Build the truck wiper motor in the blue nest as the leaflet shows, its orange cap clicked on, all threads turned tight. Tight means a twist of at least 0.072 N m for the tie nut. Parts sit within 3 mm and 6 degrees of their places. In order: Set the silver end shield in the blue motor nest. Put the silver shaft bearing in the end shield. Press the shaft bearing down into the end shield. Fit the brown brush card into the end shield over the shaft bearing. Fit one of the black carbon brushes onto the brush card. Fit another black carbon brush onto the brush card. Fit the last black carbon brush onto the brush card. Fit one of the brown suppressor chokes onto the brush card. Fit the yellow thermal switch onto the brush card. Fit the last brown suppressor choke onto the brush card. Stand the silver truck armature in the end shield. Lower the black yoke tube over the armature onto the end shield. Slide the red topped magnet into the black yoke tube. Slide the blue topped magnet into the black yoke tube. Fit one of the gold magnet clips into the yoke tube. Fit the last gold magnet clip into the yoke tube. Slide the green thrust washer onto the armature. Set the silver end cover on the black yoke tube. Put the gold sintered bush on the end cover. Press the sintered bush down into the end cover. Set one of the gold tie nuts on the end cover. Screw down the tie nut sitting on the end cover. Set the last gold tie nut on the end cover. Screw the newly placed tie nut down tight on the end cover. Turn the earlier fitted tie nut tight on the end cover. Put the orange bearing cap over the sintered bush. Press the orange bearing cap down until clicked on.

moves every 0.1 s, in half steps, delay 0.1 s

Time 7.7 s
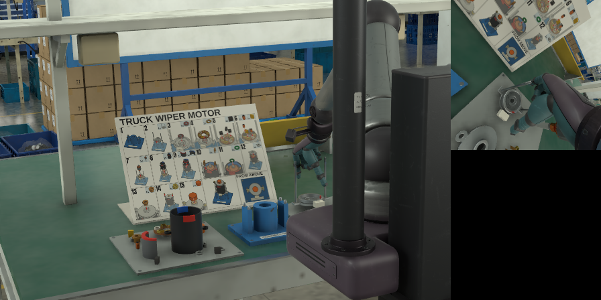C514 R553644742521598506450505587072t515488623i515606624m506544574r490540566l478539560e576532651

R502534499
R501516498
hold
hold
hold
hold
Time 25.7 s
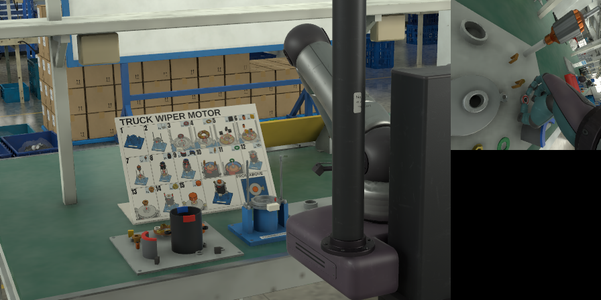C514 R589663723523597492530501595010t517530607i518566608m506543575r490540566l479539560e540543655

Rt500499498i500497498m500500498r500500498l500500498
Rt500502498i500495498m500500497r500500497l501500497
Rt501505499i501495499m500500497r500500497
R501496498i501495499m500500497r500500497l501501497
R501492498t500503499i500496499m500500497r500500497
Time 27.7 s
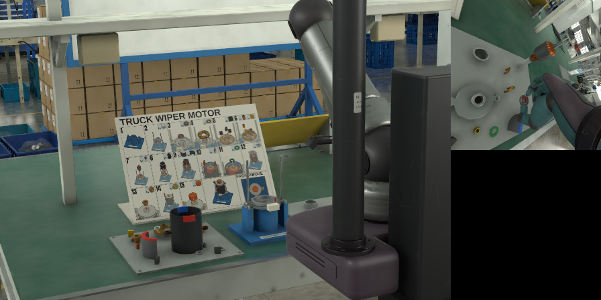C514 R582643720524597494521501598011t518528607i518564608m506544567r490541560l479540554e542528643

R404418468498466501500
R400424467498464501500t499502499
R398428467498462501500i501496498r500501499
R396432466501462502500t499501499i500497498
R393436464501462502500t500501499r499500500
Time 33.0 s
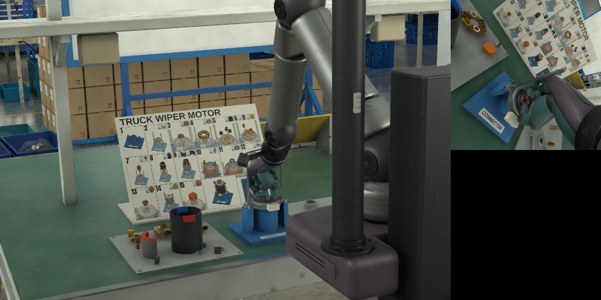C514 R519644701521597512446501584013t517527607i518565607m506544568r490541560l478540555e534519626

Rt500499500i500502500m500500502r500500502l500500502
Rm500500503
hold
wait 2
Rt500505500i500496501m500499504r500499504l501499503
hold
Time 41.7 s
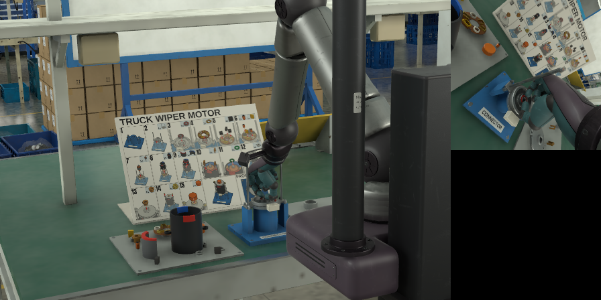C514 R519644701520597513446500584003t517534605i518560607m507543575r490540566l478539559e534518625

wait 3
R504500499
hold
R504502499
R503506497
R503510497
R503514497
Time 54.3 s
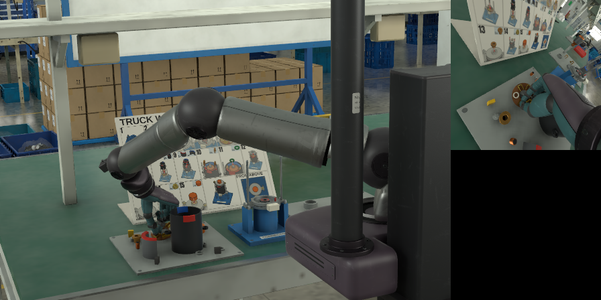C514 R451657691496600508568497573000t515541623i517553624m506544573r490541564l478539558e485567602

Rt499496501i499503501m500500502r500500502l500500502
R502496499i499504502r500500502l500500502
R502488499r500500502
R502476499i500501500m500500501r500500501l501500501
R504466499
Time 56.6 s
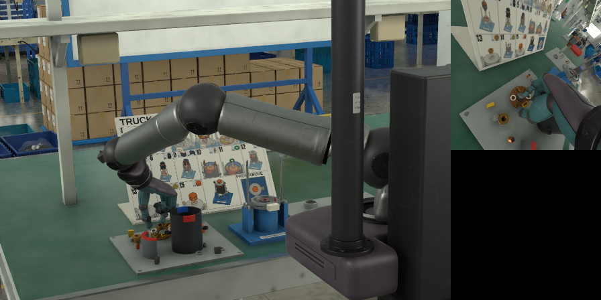C514 R450653691496600508572497569014t515526624i515567625m506544574r490540566l478539560e486567603

R501520496
R503508497
hold
Rt500504500i500496500
hold
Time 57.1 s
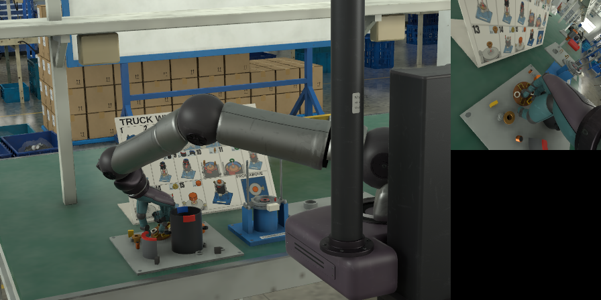C514 R449657691497600508575497566014t515526624i515567625m506544574r490540566l478539560e485571605

Rt500504500i500496500
Rt500503500i500496500
Rt500503500i500496500
Rt500503500i500495500
Rt500503500i501495500
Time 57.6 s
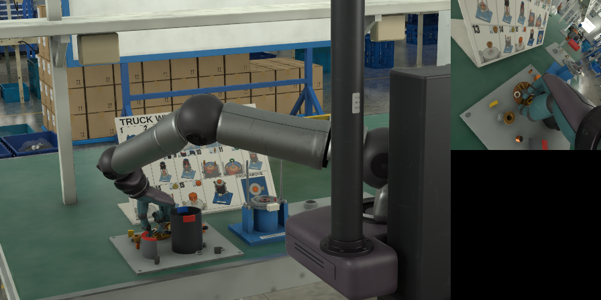C514 R449657691497600508575497566006t515532624i515561625m506544574r490540566l478539560e485571605

Rt500503500
Rt500503500i500498500
Rt500501500i500497499
Rt500506498i501492497m500500498r500500499l501500498
Rt500501500i500499500m499500500r500500501l501500500
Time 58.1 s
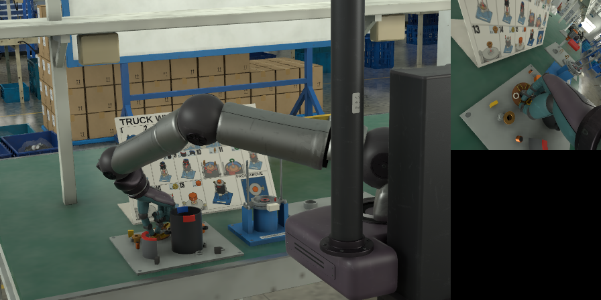C514 R449657691497600508575497566000t515536624i516555625m506544574r490540566l478539560e485571605

Rt501505499i501496499m500500499r500500499l500500499
Rt501509497i501492497m500500497r500500497l500500498
Rt500499501i500504501m500500501r500500501l500500501
Rt500501500i500501500m500500501r500500501l500500501
R502496499t500501500m500500499r500500499l500500499
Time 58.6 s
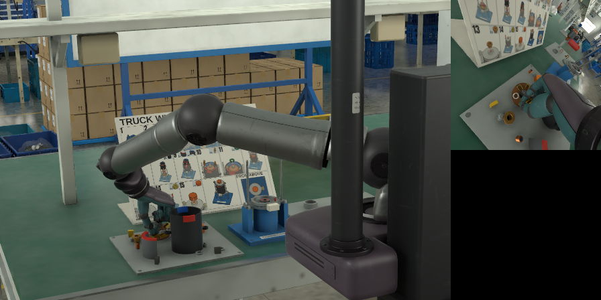C514 R449657691497600508575497566000t515539624i517553625m506543573r490540565l479539559e485571605

R502488499t500499501i499502501m500500501r500500501l500500501
R502476499i499503501
R504466499
R504462499
R502472499
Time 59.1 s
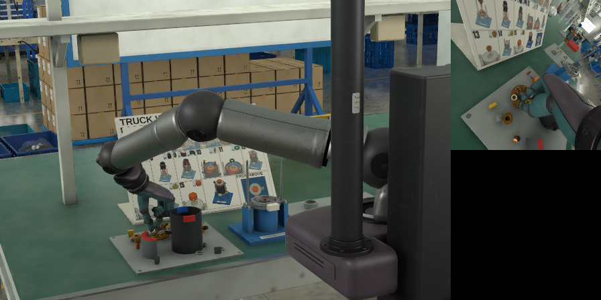C514 R449653691497600508575497566000t515538625i516556625m506543574r490540566l479539560e485569604

hold
R501496498
hold
hold
Rt500488500i499511500
hold
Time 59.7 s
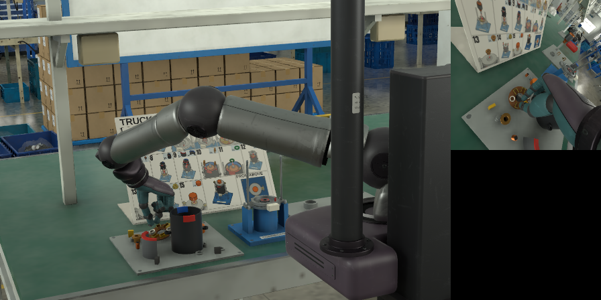C514 R449651691497600508575497566000t515537625i516556625m506544574r490540566l479539560e486567604

Ri499509500
hold
hold
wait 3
R499510498501496502500
R497524495501494502500
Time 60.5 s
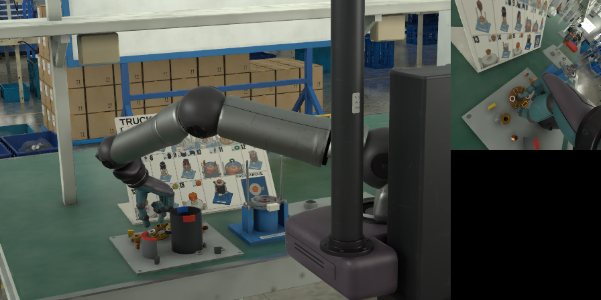C514 R449651691497600508575497566014t515526625i515567625m506544574r490540566l479539560e486567604

R497534495500494500500
R499532496
R501520498
hold
hold
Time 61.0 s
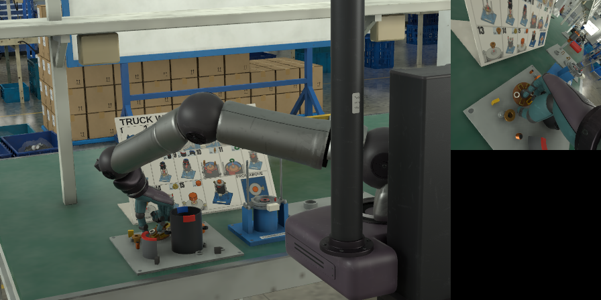C514 R448657691496600508573497568014t515526625i515567625m506544574r490540566l479539560e485570604

Rt500507500i500495500
hold
Rt500506500i500495500
Rt500505500i501494500
Rt500505500i501495500
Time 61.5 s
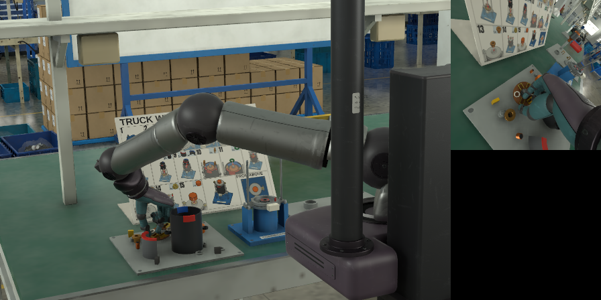C514 R448657690496600508573497568005t515533625i515562626m506543574r490540566l479539560e485570604

R502498499t500502499i500498499
Rt501507498i501493498m500500499r500500499l500500499
Rt500503499i500497499m501500500
Rt500507498i501493498m500500498r500500498l500500498
Rt501510497i502491497m500500497r500500497l501500497
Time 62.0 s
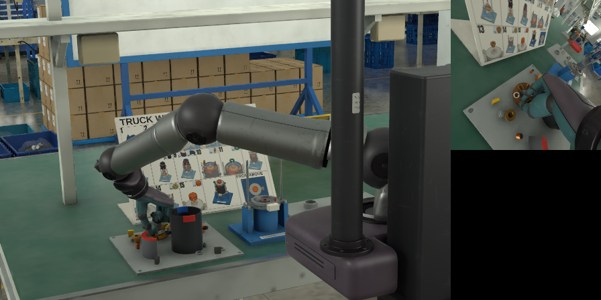C514 R448657690496600508573497568000t516540623i517554624m506544574r490540566l478539559e485570604

Rt501511496i502490496m500500497
Rt500502499i500498499m500500497r500500497l501501497
Rt499496501i498505501m500500503r500500503l500500503
Rt500499500i500501500m500500503r499500502l500500503
R502496499t500501500i500499500m499500500r499501500l500500501
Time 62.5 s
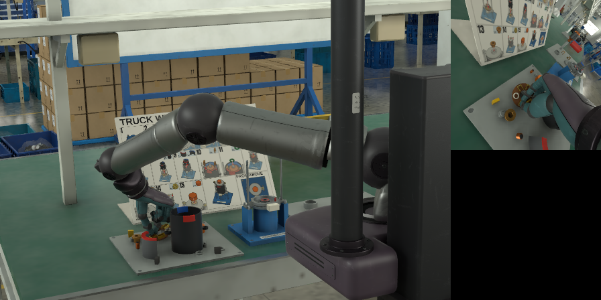C514 R448657690496600508573497568000t515540623i516555624m506543572r491540564l479539558e485570604

R502488499t501507498i501493498m500500497l500500498
R504476499t501511496i502489496m500500497r500500497
R504466499t501507498i501493498m500500497r500500497l501501498
R502462499t500500501i500501500m500500497l501501498
R502472499t500499500m500500497r500500497l500501498
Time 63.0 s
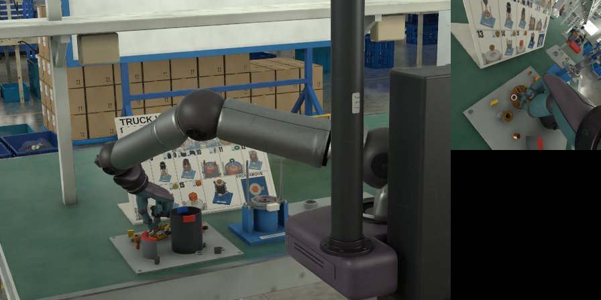C514 R448653691496600508573497568000t515542623i517553624m506544569r490541561l479540556e485568604

R502484499t500496501i500504502m500500506r500499505l500499504
hold
Ri499501501r500500505
hold
Rt500495500i499504499
Rt500489500i499511499
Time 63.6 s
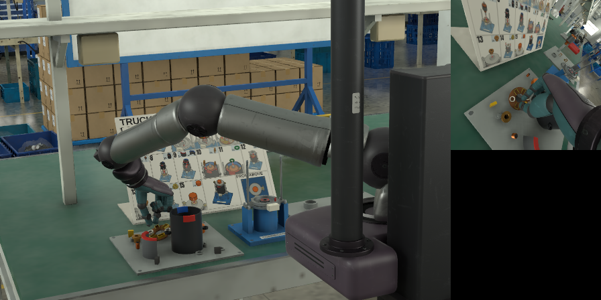C514 R448651691496600508573497568000t515538624i516556626m506544574r490540566l479539559e486566603

hold
hold
hold
Rt500499500
hold
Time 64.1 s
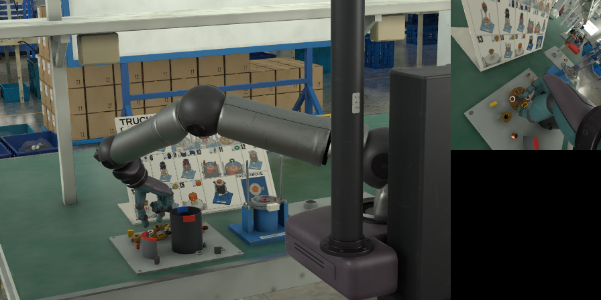C514 R448651691496600508573497568014t515527624i515567625m506544574r490540566l479539559e486566603

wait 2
R501512498500502500500t500503500i500499500
R501524496500506500500t501508499i501494499m500500498r500500498l500500499
R501534496t500503500i500498500m500499500r500501500l501500500
R501534496500504500500t500506499i500494499m500500499r500500499l500500499
R501530498501502502500t499496501i499502501m500500501r500500501l500500501
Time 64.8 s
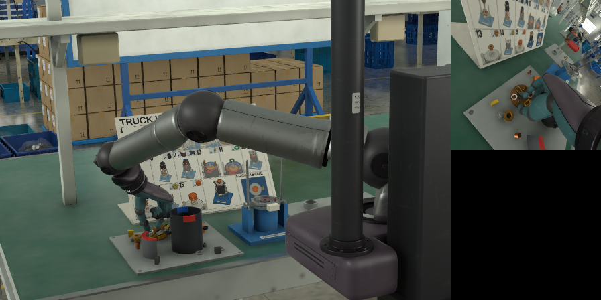C514 R448655690497600508575497566007t516532624i516564625m506543574r490541565l479539559e485569604

R503524497
R504514499
Ri500501500
R502500499
Rt501507500i501494500
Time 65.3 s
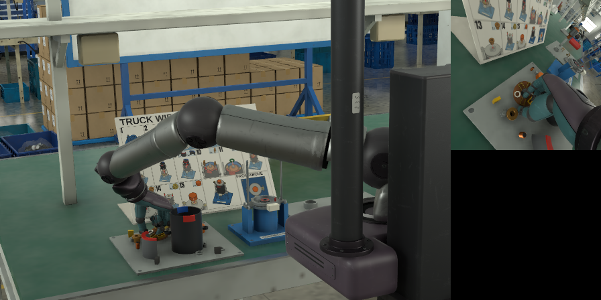C514 R448660690496600508576498565011t515528625i515565626m506544574r490540566l479539560e485572605

Ri500495500
Rt500507500i500494500
Rt500504499i500496499
Rt501509497i502490497m500500498r500500498l500500498
Rt501515495i502486495m500500497r500500497l501500497
Rt501516495i502485495m500500497r500500497
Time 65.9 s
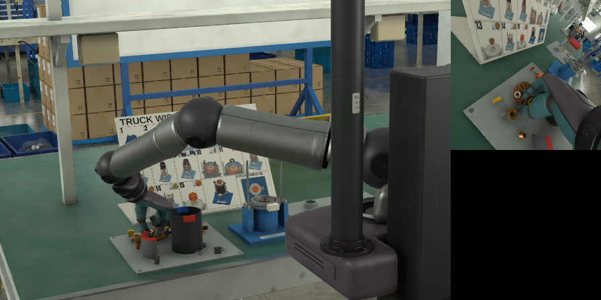C514 R448659690496600508576498565005t515533625i515561626m506544574r490540566l478539559e485572605

Rt501515495i502487495m500500497r500500497l501501497
R504502499t501508498i501493498m500500497r500500497
R504494499t501507498i502492498m500500497r500500497l500500498
R504482499t501508497i502491497m500500497r500500497l500500498
R501470498t501509497i502490496m500500497l500500498
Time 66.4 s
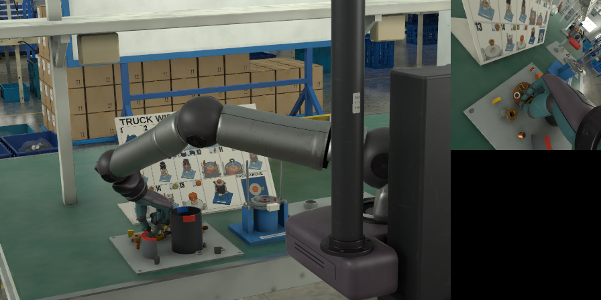C514 R448659690496600509576498565000t515539623i516557625m506544569r490540561l479540555e485572605

R501462498
R501470498t501510496i501490496m500500497r500501498l500501498
hold
R502494499
Rm500501498r499501499l500501499
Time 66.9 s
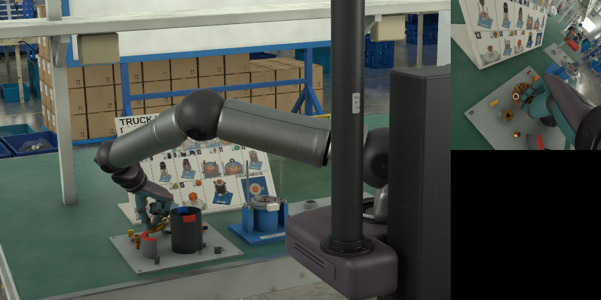C514 R448653690496600508576498565000t515539623i517555624m507544564r490541557l478541552e486568604

hold
R504494499
R504474499r500502499
R506448498
R525418502499500502500
R551402503497500505500
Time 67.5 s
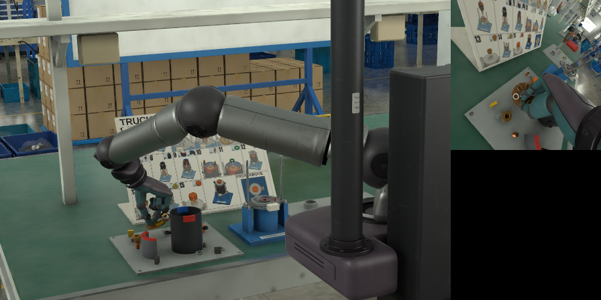C514 R448649690496600508576498565000t515539623i517555624m507545562r490543556l478542551e486566603

R578398506498498507500
R595404506496498509500
R605412507497496511500
R612420507495496512500
R617428510495496512500
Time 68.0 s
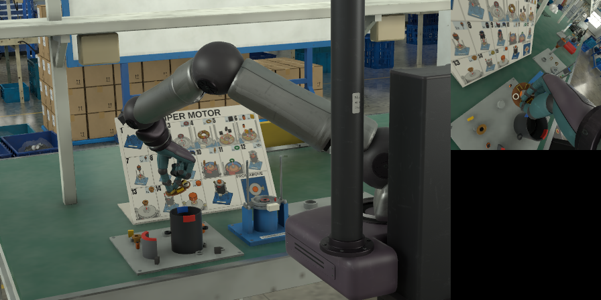C514 R464628692490599506575504567000t515539623i517555624m507545562r490543556l478542551e495543598

R621432511495498512500
R625438510495498512500
R625444510495496514500
R627450509495496514500e581432501
R627458509495496512500
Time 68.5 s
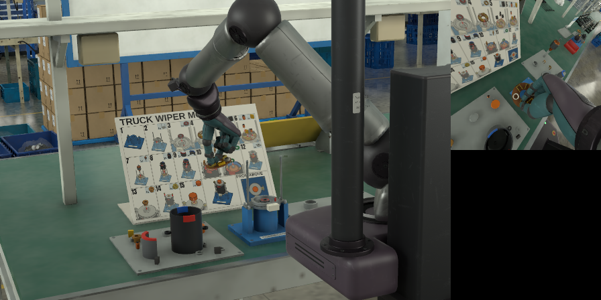C514 R490614694480598501572514568000t515539623i517555624m507545562r490543556l478542551e512522597

R616472508495498512500
R602488508494498510500
R574512507
R546538502499498502500
R521570501
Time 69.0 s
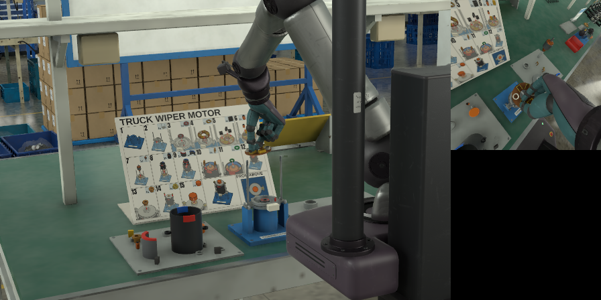C514 R514609696472596497569522569000t515539623i517555624m507545562r490543556l478542551e527512600

R508596498501500502500
R504604499
R504596499
R504574499500500500500
R503552497
